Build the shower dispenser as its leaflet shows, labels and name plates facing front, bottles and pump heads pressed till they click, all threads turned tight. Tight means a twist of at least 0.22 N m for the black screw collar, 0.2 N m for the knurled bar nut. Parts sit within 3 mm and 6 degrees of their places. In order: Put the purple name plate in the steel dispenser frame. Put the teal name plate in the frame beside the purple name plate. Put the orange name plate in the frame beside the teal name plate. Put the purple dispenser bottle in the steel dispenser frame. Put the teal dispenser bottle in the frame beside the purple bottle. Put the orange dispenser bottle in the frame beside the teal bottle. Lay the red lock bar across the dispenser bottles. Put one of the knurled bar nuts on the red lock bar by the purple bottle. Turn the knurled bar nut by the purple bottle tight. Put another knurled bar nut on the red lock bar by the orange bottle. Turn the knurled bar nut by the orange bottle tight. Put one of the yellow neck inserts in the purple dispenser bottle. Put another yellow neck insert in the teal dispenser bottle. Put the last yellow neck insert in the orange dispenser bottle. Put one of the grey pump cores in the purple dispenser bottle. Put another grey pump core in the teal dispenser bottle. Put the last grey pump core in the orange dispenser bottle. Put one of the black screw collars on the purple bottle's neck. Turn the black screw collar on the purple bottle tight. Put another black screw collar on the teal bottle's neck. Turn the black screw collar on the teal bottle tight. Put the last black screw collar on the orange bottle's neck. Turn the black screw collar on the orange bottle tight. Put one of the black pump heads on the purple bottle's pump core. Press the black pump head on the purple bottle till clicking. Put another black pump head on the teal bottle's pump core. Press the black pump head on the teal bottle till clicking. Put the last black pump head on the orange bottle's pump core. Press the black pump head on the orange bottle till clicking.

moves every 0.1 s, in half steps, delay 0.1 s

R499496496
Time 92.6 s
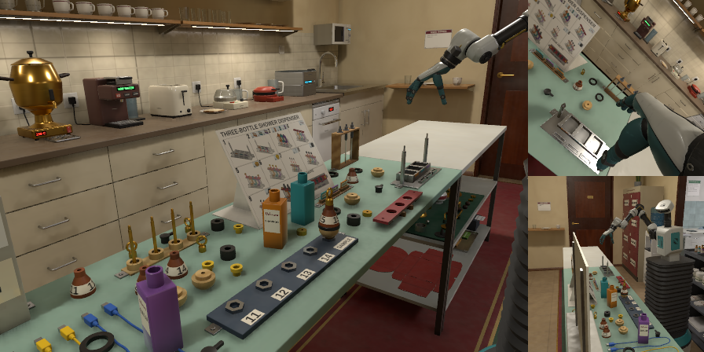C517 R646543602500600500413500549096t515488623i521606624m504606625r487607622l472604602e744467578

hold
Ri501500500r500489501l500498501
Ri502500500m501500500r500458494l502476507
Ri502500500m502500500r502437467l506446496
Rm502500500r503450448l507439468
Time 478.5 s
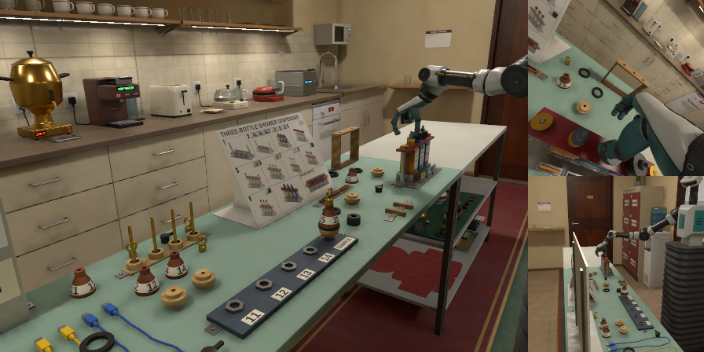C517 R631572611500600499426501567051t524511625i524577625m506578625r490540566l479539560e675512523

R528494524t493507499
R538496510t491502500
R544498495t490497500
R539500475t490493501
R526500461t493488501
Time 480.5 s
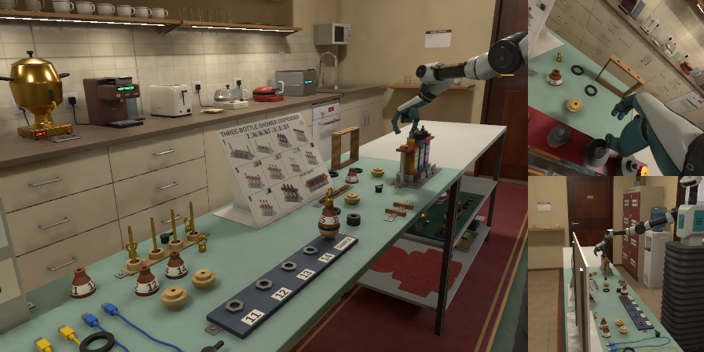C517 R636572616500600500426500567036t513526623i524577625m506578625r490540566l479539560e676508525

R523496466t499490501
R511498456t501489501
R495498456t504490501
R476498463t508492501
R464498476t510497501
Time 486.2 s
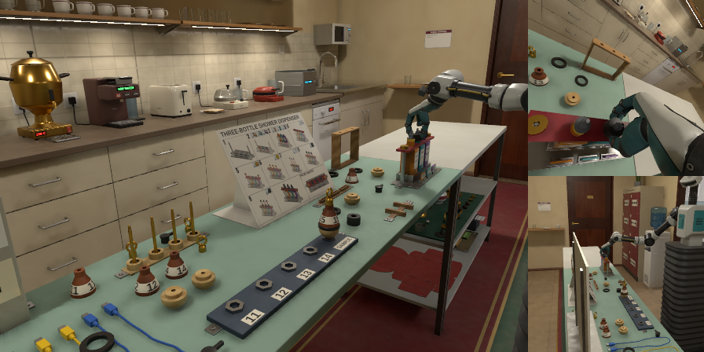C517 R641574605499600500461500592027t507527623i525567625m506570625r490543556l478542551e689530512

hold
Rt520538482
hold
Rt520538482
Rt516535486i496481494m500479492
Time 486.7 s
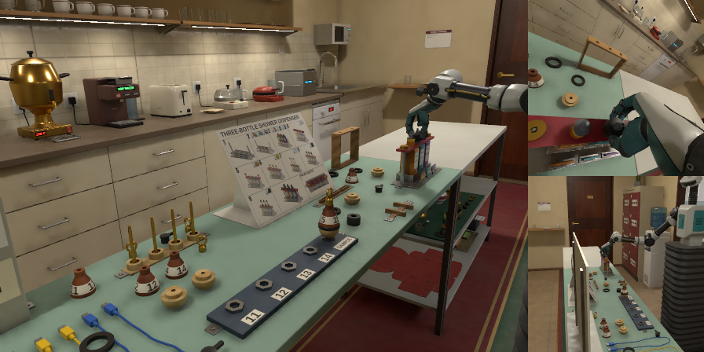C517 R641574605499600500461500592027t509527623i525567625m505571625r490543556l478542551e689530512

Rt509517496i498491498m500490497
Rt499500500i500501500m499500500
R506496497t499498500i500502500m499502500
Rt500496500i500504500m499504500
Rt502486499i499511499m500512499r500499502l500499501
R501496496500502500500t504488500i499511499m501510499r500498506l501498505
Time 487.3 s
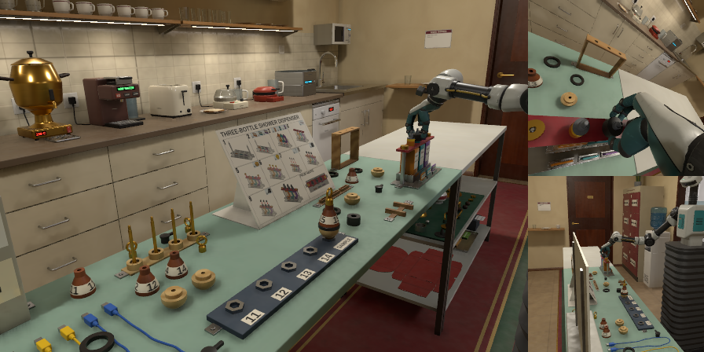C517 R642574606500600500462500593035t509523624i526573626m505575626r490543556l478542551e689530512

Rt504493501i498508500m501503500r500499504l500499504
Rt504499501i499501500r500497504l500499503
R499482496i499498500r500498504l500500502
R499460496500498500500
R494434489502492500500t501501500l501500502
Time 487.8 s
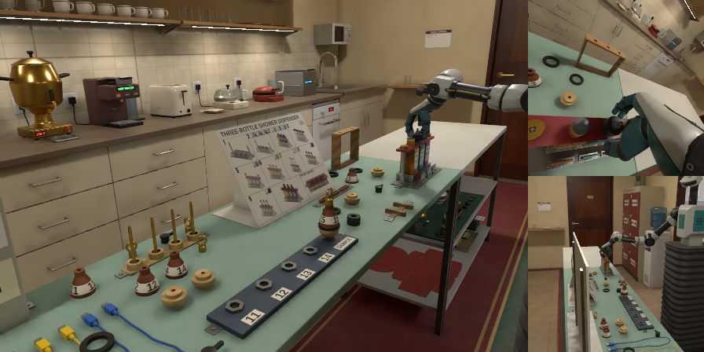C517 R642572605500600499463500593051t514514624i524580625m506580626r490540563l478540556e690530512

R486418476500482500500r500500502
R470434450500474500500l500500502
R453464425500468500500r500501501l500500502
R440500404500464500500r500501501
R437516401500462500500
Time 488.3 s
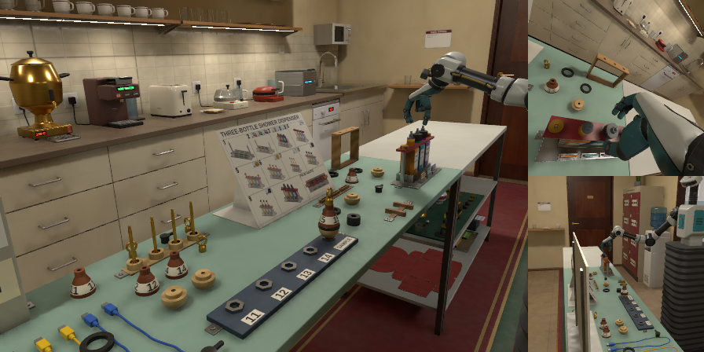C517 R635559595500600500446500584050t515514624i523580625m506580626r490540566l478540559e692533509

R440524406498466500500
R448522415498470500500
R456518430498476500500
R467514445500482500500
R478508465
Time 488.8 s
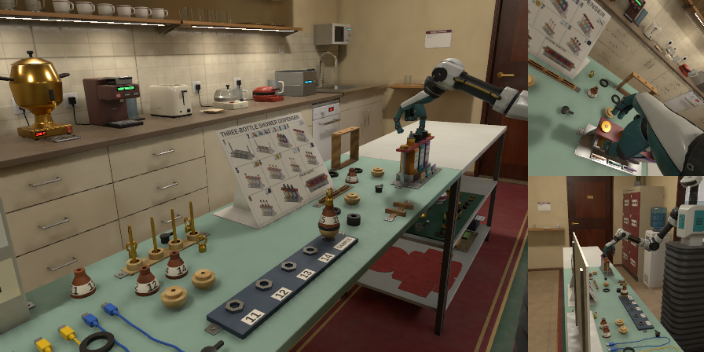C517 R622565574500600500426500567050t515514624i523580625m506580626r490540566l478540559e688541499

R491502483
hold
R502496498
hold
B500501502
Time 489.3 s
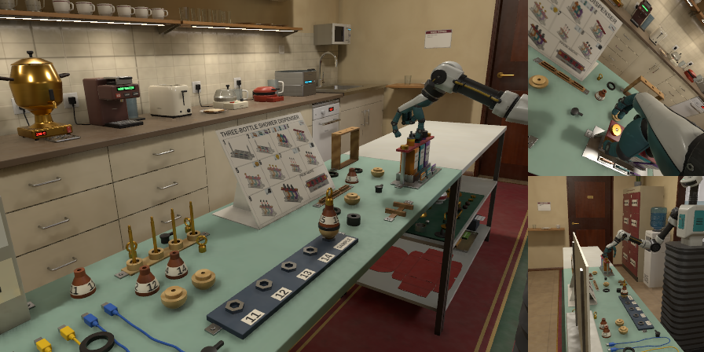C517 R620566571500600500425500566050t515514624i523580625m506580626r490540566l478540559e688541498

B500505513
B501513531
B501520548
B501525559
B501526562
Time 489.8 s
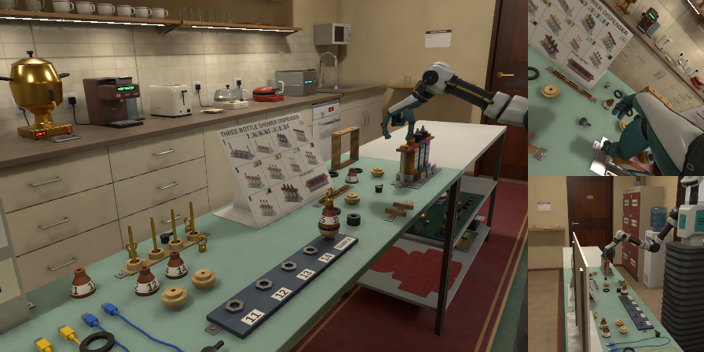C517 R602566561500600500418500558050t515514624i523580625m506580626r490540566l478540559e673542493

B502524558
B501519547
B501512530
hold
hold
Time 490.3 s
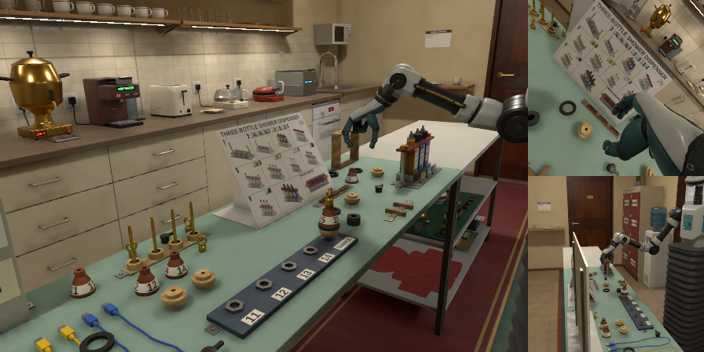C517 R572566539500600500410500544050t515514624i523580625m506580626r490540566l478540559e657541487

hold
hold
R497494492500498500500
hold
R499496496
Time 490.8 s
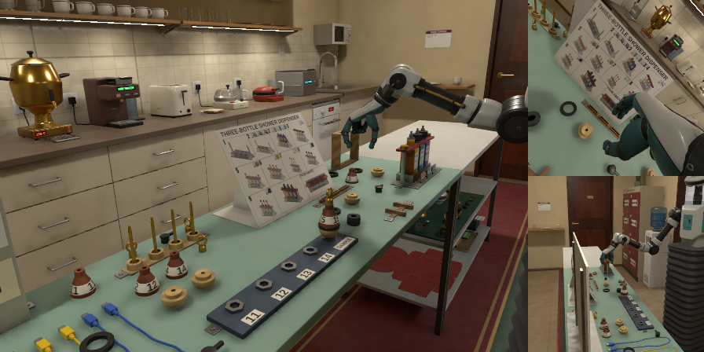C517 R573566540500600500410500543050t515514624i523580625m506580626r490540566l478540559e657541487

hold
hold
R502496498
hold
R498500490500498500500t500499500i500501500
